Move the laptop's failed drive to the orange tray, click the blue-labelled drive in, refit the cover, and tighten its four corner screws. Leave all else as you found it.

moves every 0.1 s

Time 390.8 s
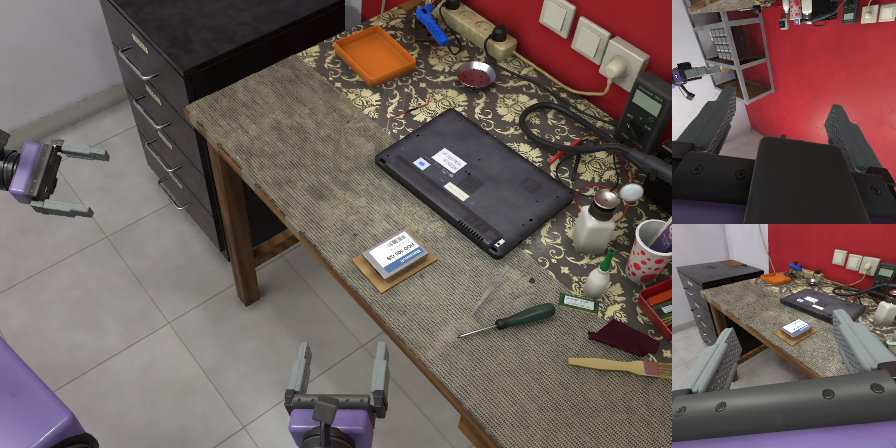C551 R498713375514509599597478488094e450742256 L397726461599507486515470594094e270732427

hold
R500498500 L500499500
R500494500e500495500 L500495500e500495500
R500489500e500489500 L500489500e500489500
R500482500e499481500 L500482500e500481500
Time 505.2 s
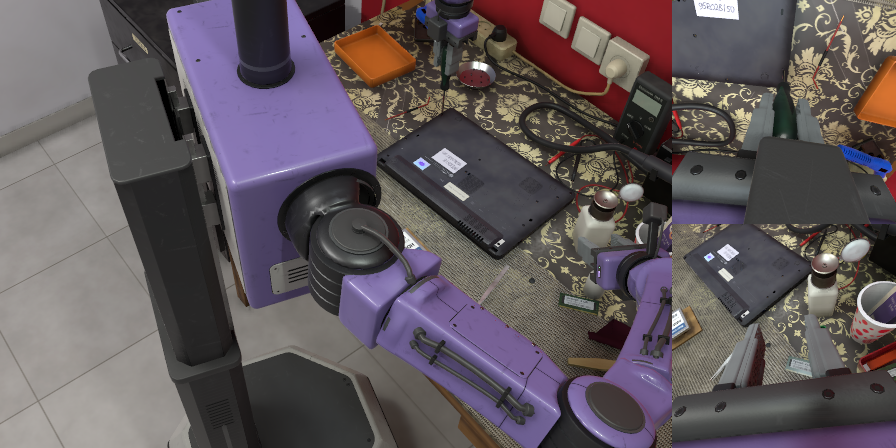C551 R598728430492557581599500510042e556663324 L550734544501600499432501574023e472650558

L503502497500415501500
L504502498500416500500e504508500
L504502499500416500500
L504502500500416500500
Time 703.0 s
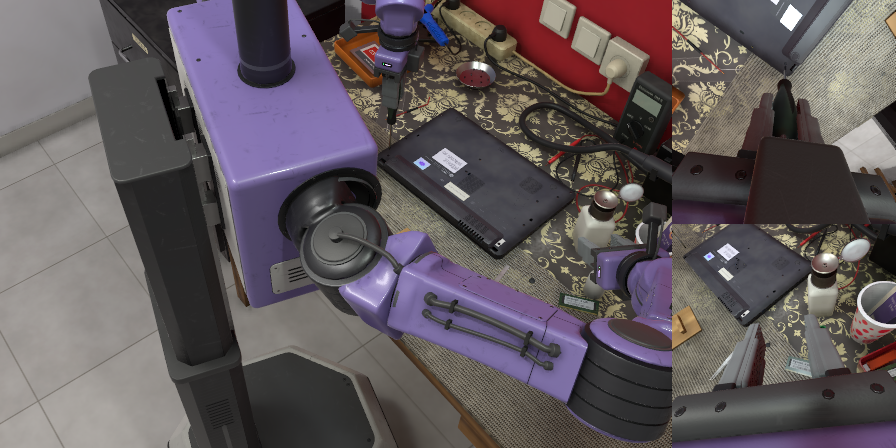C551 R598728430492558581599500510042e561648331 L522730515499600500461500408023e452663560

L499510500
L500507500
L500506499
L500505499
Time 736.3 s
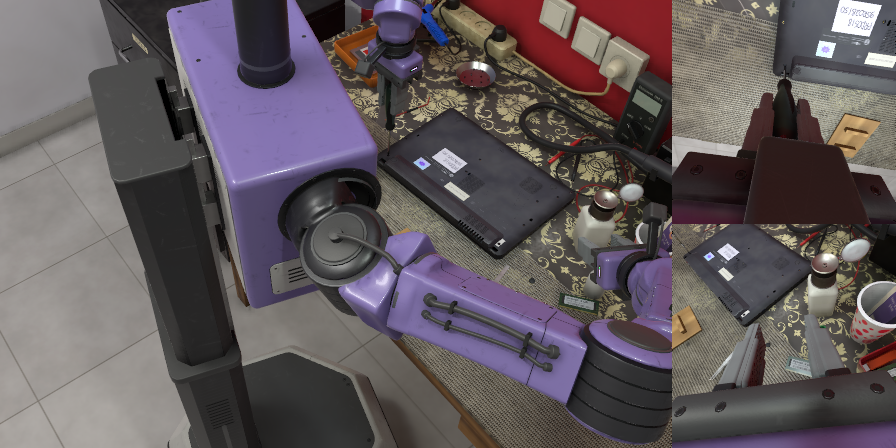C551 R598728430492558581599500510042e560648331 L522733515500600500563500422023e453660560

L501500500500417500500
L501500500500416500500
L501500499500416500500
L500500499500416501500e500504499
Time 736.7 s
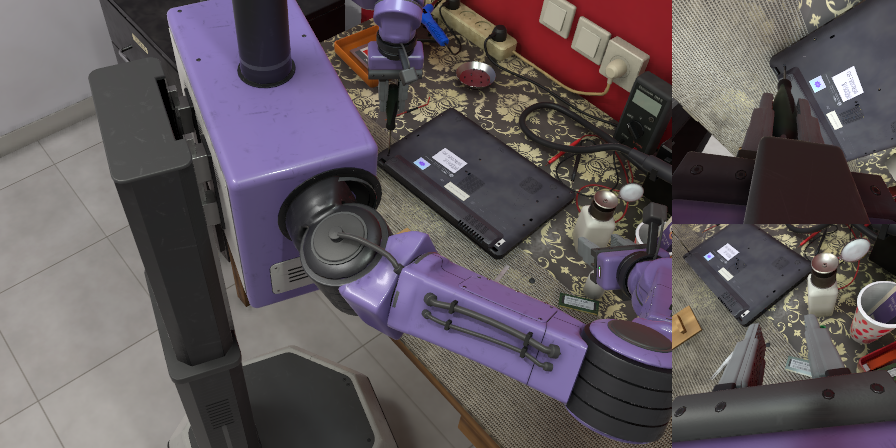C551 R598728430492558581599500510042e560648331 L522733515500600499599500511023e453660560

L500499500500416501500
L500499500500416501500
L501499500500416500500
L501500500501416500500
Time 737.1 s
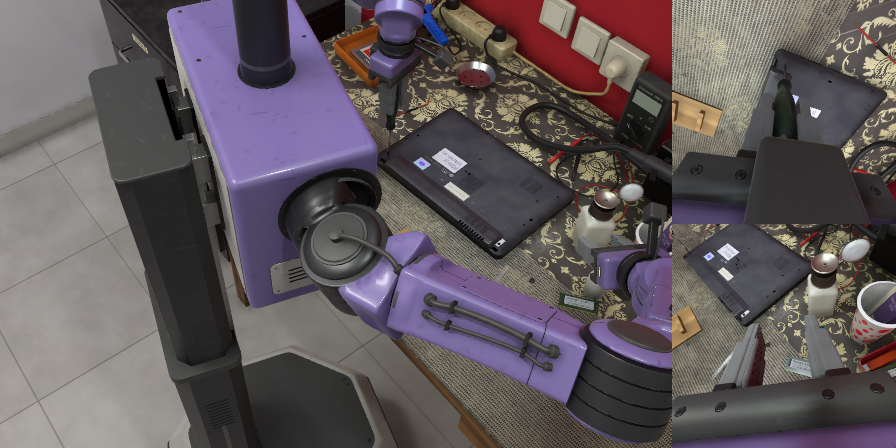C551 R598728430492558581599500510042e560648331 L522733515499600499563501578023e453661560

L501500500501416500500
L500500501501415500500
L500500501500415500500
L500500501500415500500
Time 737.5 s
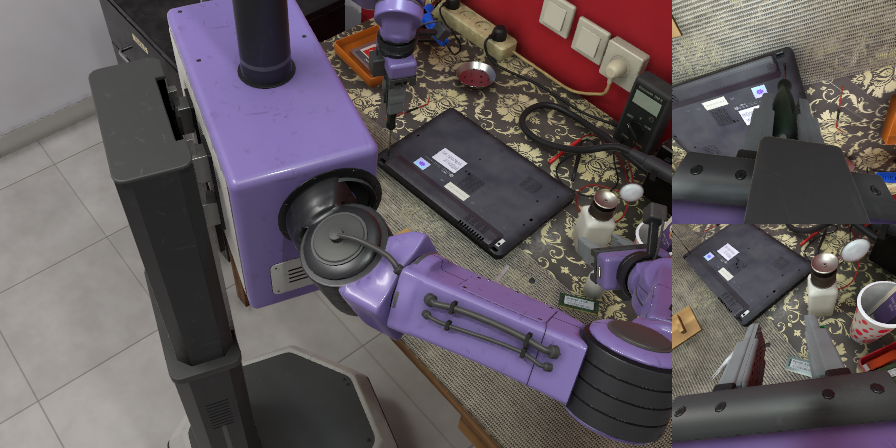C551 R598728430492558581599500510042e560648331 L522733515500600500478500598023e453662560

L499500500500416501500e499504499
L499500500500416501500
L500500500500416501500
L500500500500416500500
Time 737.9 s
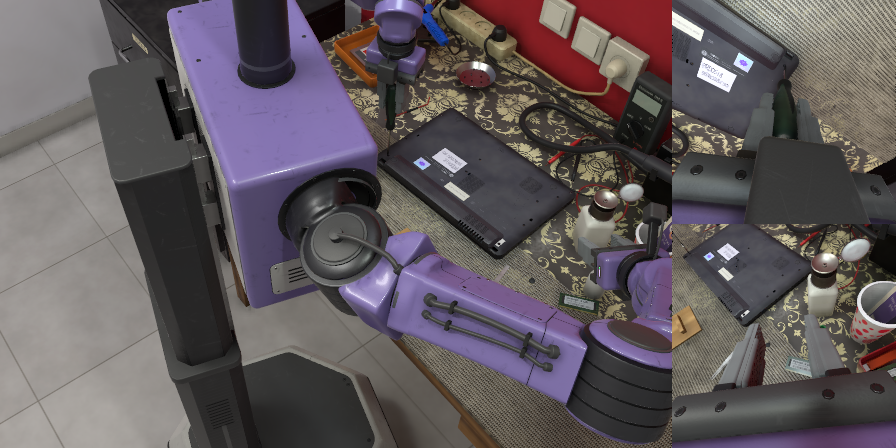C551 R598728430492558581599500510042e560648331 L522733515500600499406500534023e453663560

L500499501500416500500
L499500500500416500500
L499500500500416501500
L499500500500416501500
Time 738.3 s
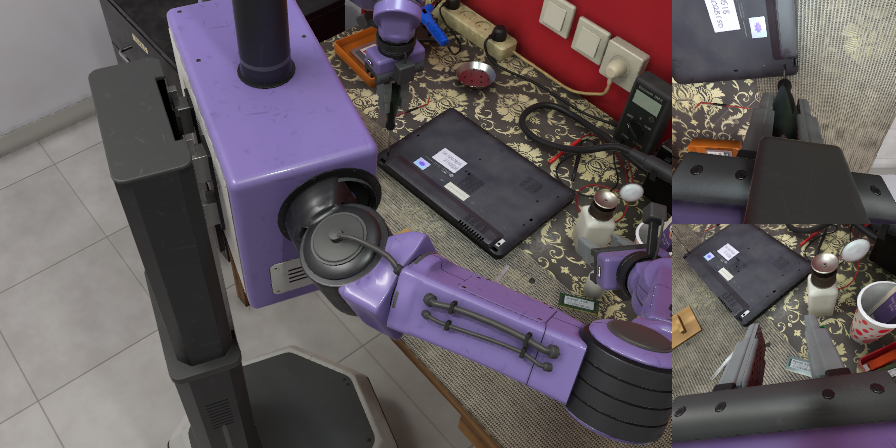C551 R598728430492558581599500510042e560648331 L522733515500600499415500448023e452663560

L500499500500420501500
L500499500500440500500
L500499500500464500500
hold
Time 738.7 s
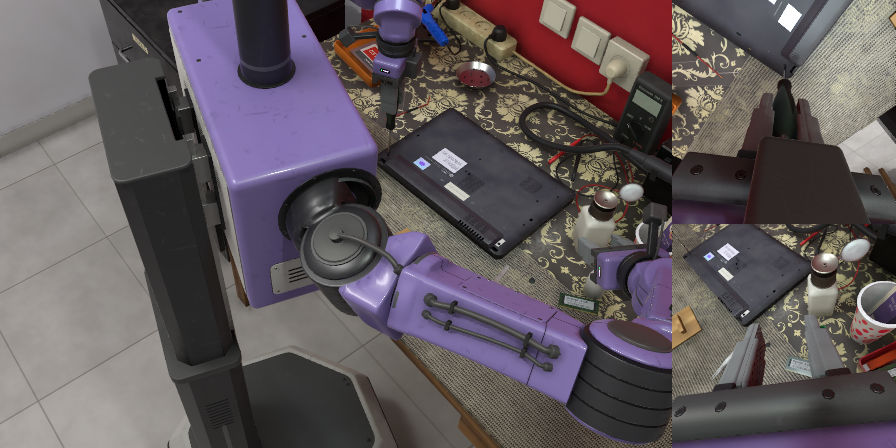C551 R598728430492558581599500510042e560648331 L522733515500600499459499409023e452663560

hold
hold
hold
L500503500
L500505500500504500500
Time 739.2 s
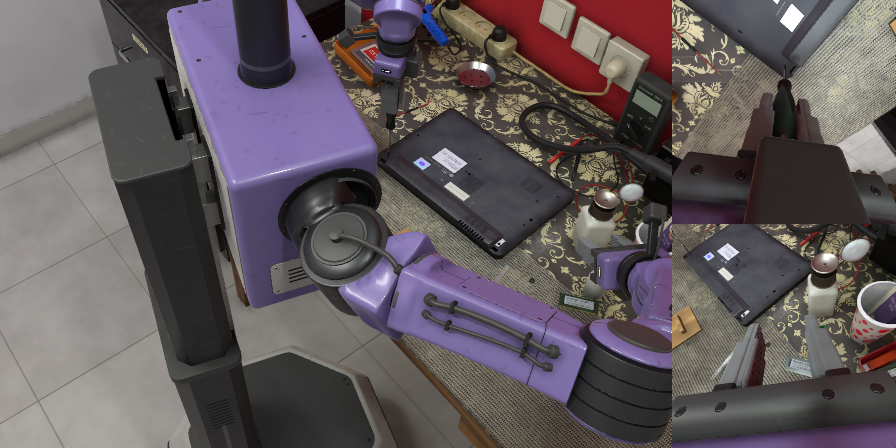C551 R598728430492558581599500510042e560648331 L522733515500600499463499407023e452663560

L500506500500525500500e501504499
L500504500500549500500e500504500
L500503500500569500500
L500504500500579500500
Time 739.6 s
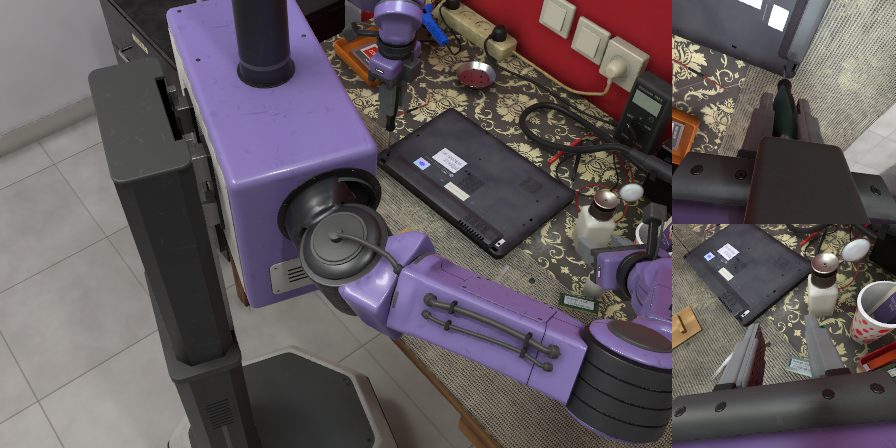C551 R598728430492558581599500510042e560648331 L522734515500600500431499427023e452664560

L500504500500583500500
L500504500500584500500
L500505500499584500500
L500505500499585500500
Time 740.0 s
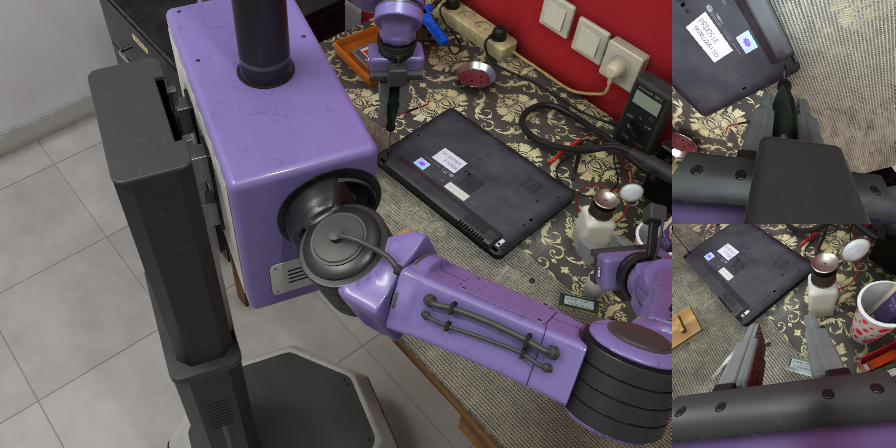C551 R598728430492558581599500510042e560648331 L522734515500600500400500507023e453663560

L500504500499585500500
L500504500500585500500
L500504500500585500500
L500504500500585500500
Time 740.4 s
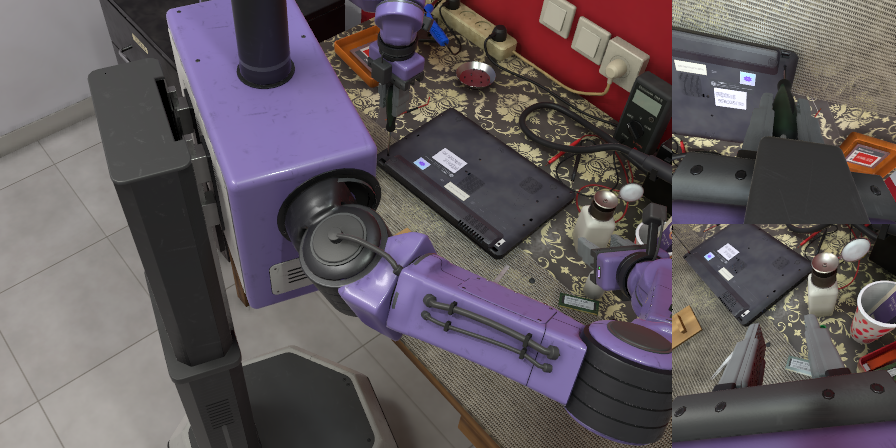C551 R598728430492558581599500510042e560648331 L522734515499600500443500582023e454662560

L499504500499585500500e499502499
L499504500499585500500
L499504500499585500500
L499504500499585500500
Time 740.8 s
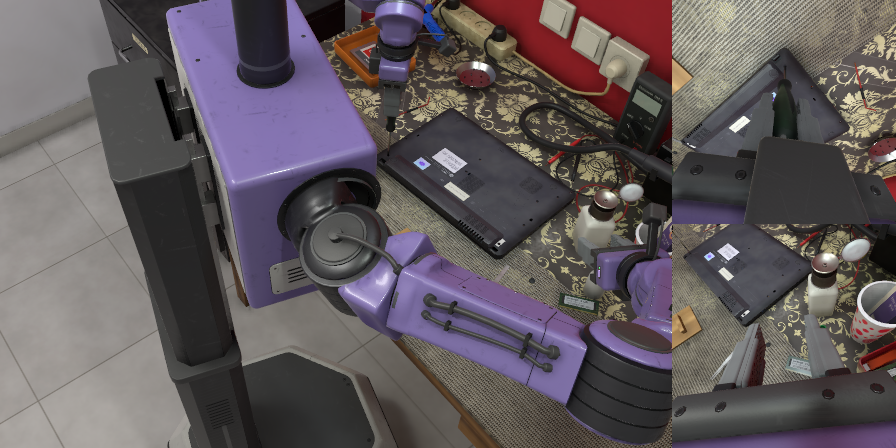C551 R598728430492558581599500510042e560648331 L522734514499600500529500596023e454662560

L499504501499585500500
L499504501499585500500
L499504501499585500500
L499504501500585500500
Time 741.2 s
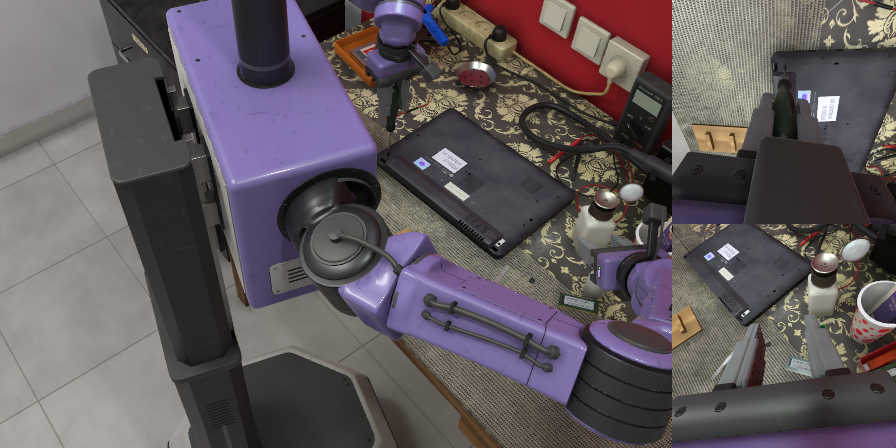C551 R598728430492558581599500510042e561648331 L522734514499600500593501538023e454661560

L499504501500585500500
L499504501500585500500
L500504501499585500500e498500500
L500504502499585500500e498501500
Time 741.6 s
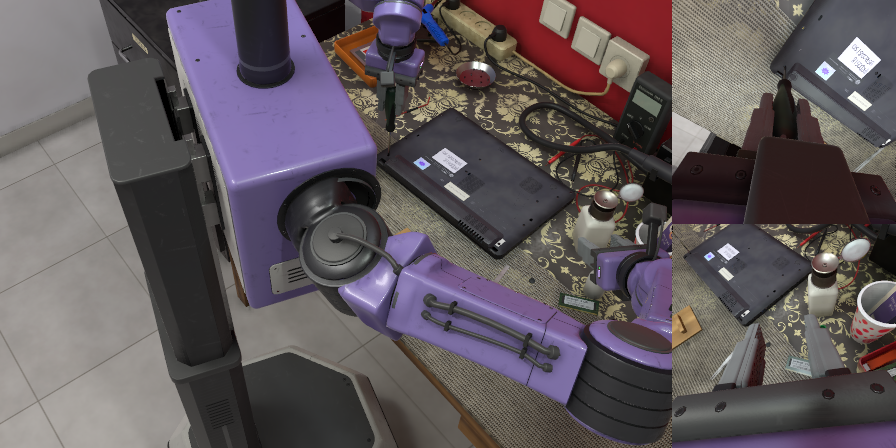C551 R598728430492558581599500510042e561648331 L522734515500600500587500451023e454660560

L500504502499585500500e498502500
L500504501500581500500
L500504501500560500500
L500504500500536500500
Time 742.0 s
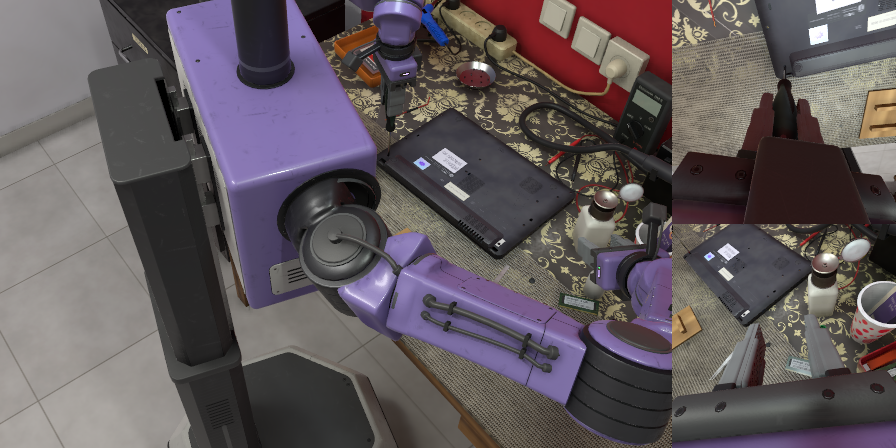C551 R598728430492558581599500510042e560648331 L522734515500600500522500402023e454660560

hold
hold
hold
hold
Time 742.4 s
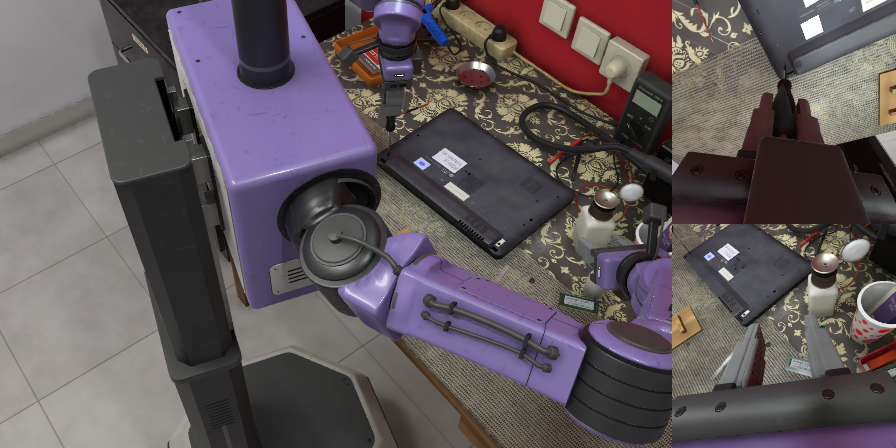C551 R598728430492558581599500510042e560648331 L522734515500600500509500400023e454660560

hold
hold
hold
L499500501
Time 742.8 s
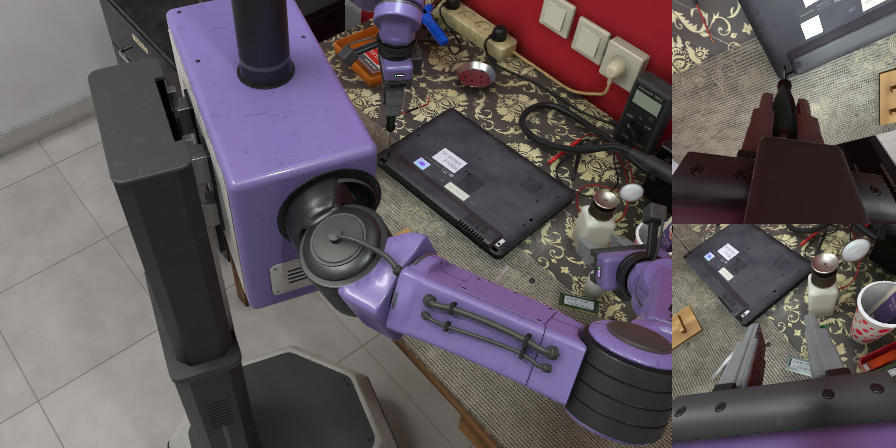C551 R598728430492558581599500510042e560648331 L522734515500600500509500400023e454660560

L499495501499497500500
L499489501500478500500
L500483500500455500500
L501480500500436500500
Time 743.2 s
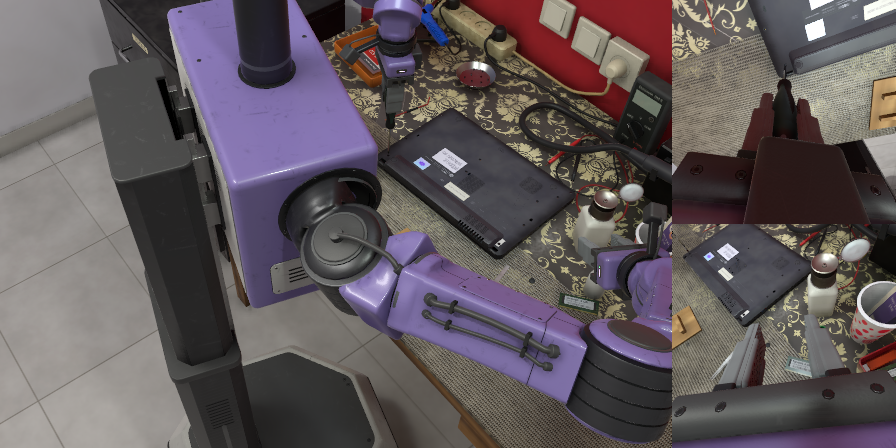C551 R598728430492558581599500510042e560648331 L522732515500600500519500402023e453660560

L502481502500427500500
L506485506500424500500
L509489510500423500500
L512493512500423500500
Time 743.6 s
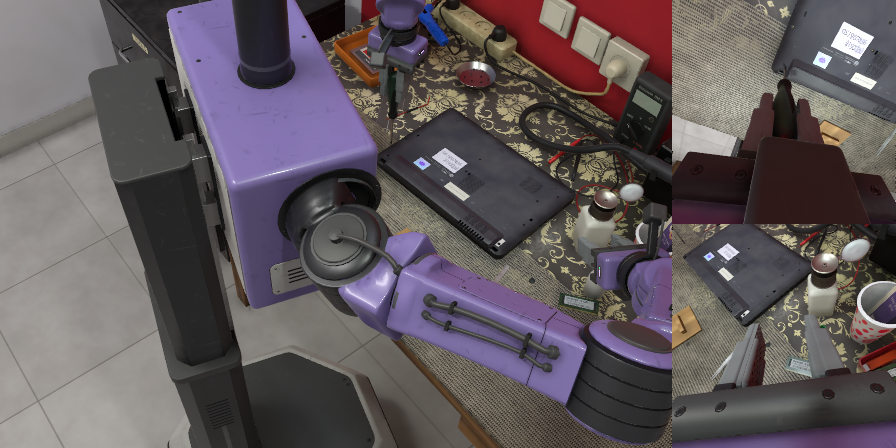C551 R598728430492558581599500510042e560648331 L523727516500600500581500441023e452659560

L513496512500423500500
L515498513500422500500
Re500499500 L516500513500422500500e508503500
L516500514500422500500e508504500
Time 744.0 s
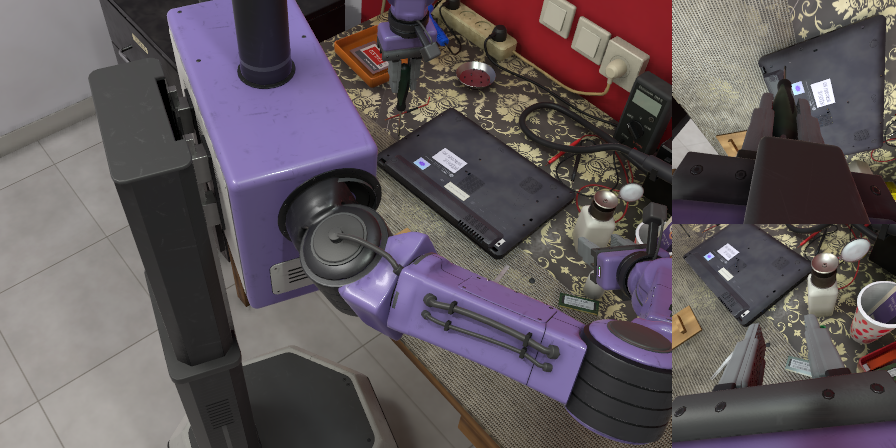C551 R598728430492558581599500510042e560648331 L527725520500600500595500530023e454659560

L516501514500422500500e509505499
L516500514500423500500
L516500514500423500500
L516500514501422500500
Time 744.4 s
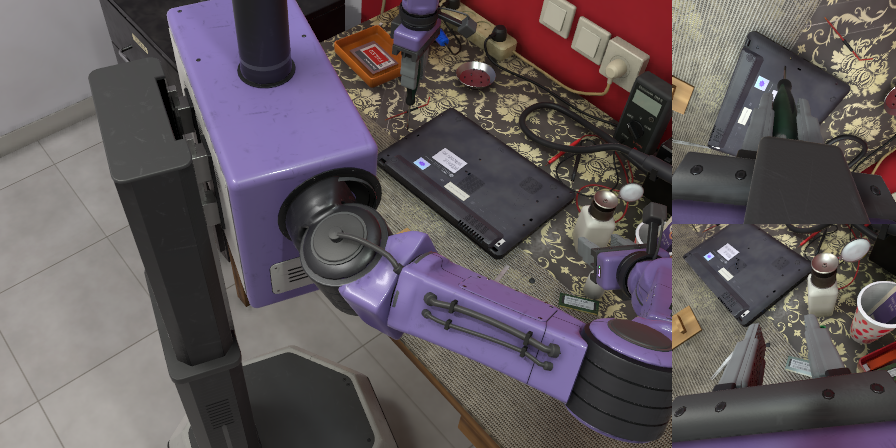C551 R598728430492558581599500510042e560648331 L532726525500600499543501590023e457660560

L516501514501422500500
L516501515501422500500
L516500515500422500500
L517500516500422500500
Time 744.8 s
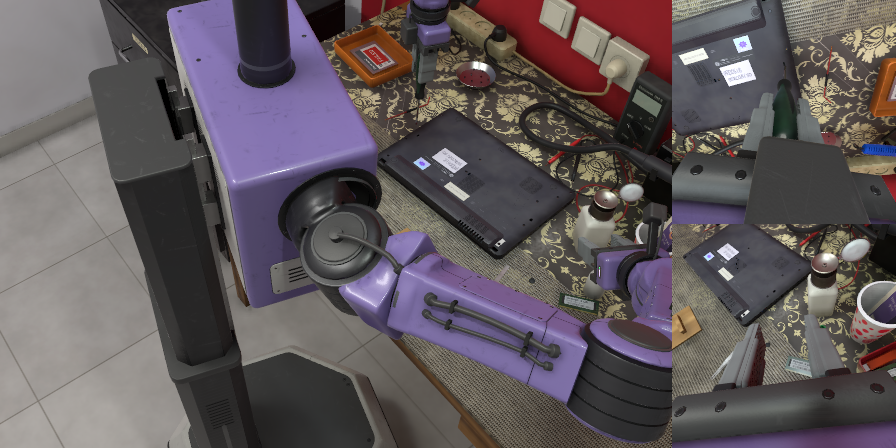C551 R598728430492558581599500510042e560648331 L537726529499600500472500596023e460660560

L516500516500422500500e509505499
L516501516501423500500e510508499
L516501516501423500500
L515500516500423500500
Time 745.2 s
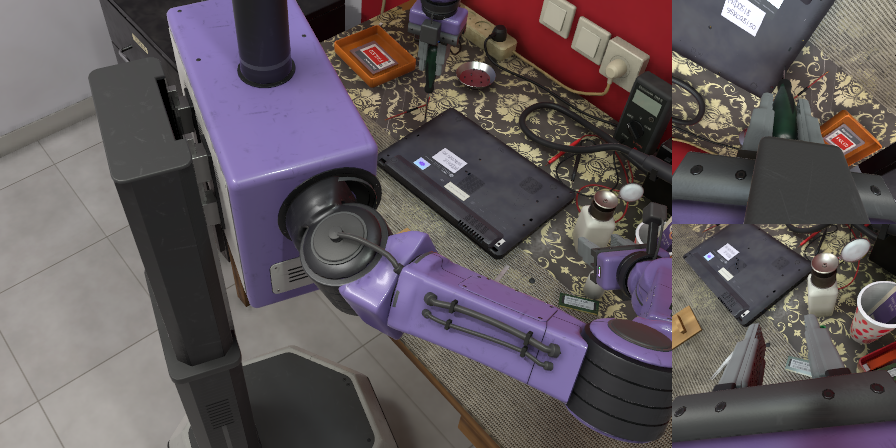C551 R598728430492558581599500510042e560648331 L542726534500600500406500535023e463662560

L515500516500422500500
L515500516500422500500
L515501516500422500500
L515500516501422500500
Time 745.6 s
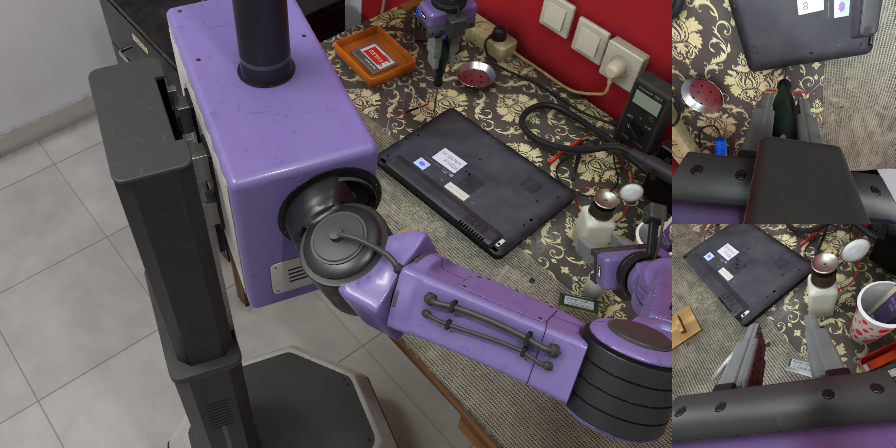C551 R598728430492558581599500510042e560648331 L547726539500600499411499455023e466663560

L514501516500422500500
L512503514500422500500e509509498
L510505512500426500500
L507505508500446500500
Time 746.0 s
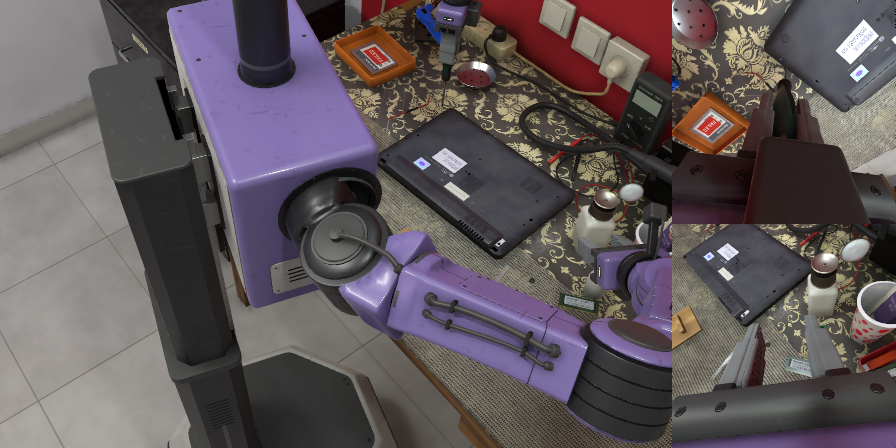C551 R598728430492558581599500510042e561648331 L551727544500600499473499404023e469665559

L504503505500468500500
hold
L500500500500495500500
L500500500
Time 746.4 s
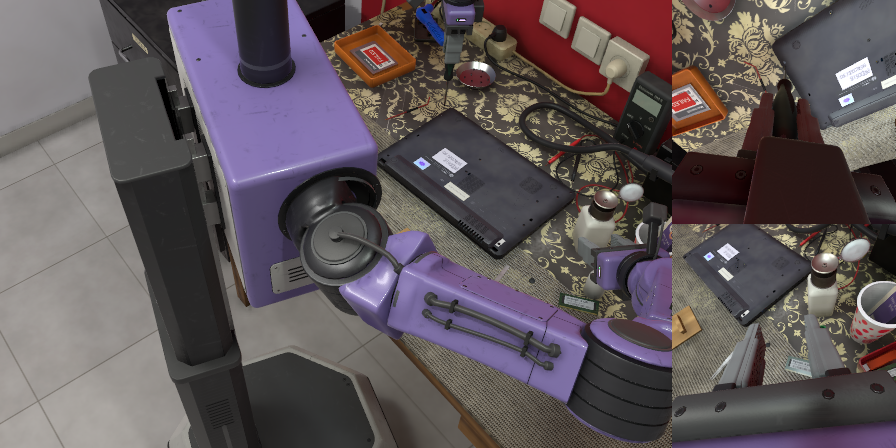C551 R598728430492558581599500510042e561648331 L552728545500600500500500400023e469666559

hold
L500501500
L499506500
L498512500
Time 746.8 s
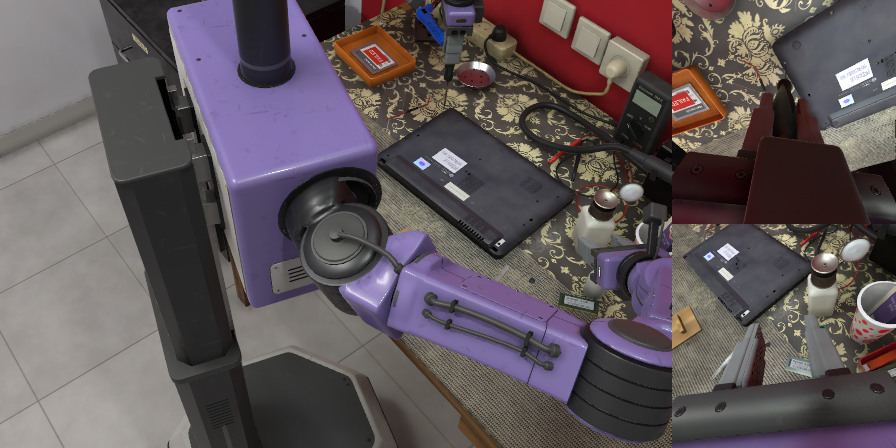C551 R598728430492558581599500510042e561648331 L552729545500600500501500400023e470667559

L498515500
L499514500
L500510500
L500507500
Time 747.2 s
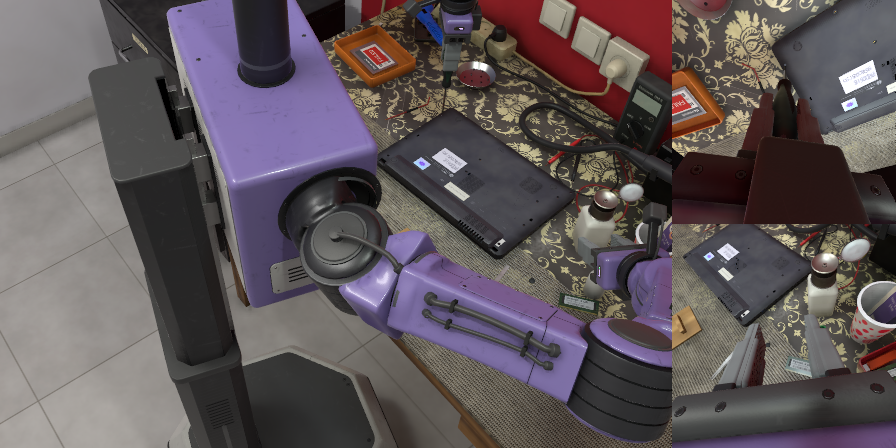C551 R598728430492558581599500510042e561648331 L552733545500600500501500400023e470668559

L500505500
L499505500
hold
hold
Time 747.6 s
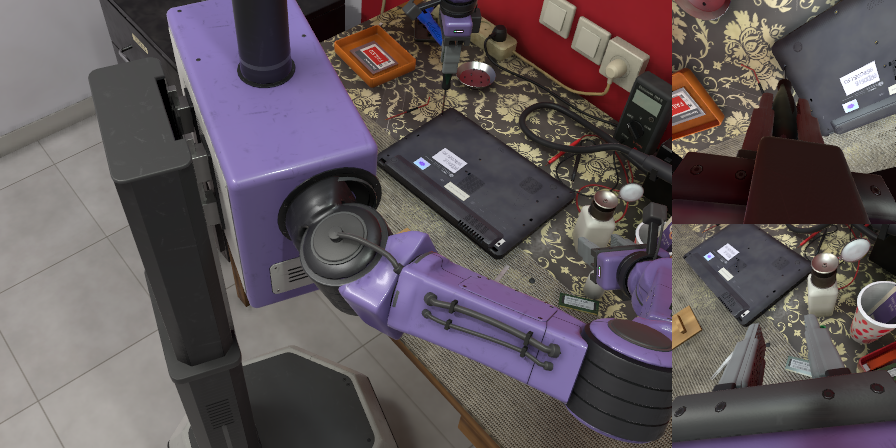C551 R598728430492558581599500510042e561648331 L552734545500600500501500400023e470668559

hold
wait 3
L500501500500504501500
L500502500500525500500
L500502500500549500500
